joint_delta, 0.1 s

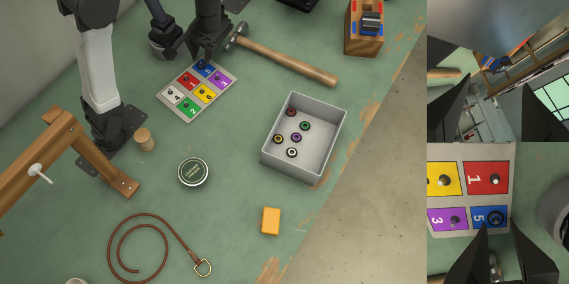R joints 78 17 106 56 84 -14, 116 -8 31, -9 5 -99, -99 -4 9, 34. L joints 8 -49 142 37 92 -46, 299 305 144, 76 -7 -65, 54 63 56, 75. Camera 501 -428 701, -30 33 -90, 82 57 -6

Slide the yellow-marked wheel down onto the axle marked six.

R468425528487507493501
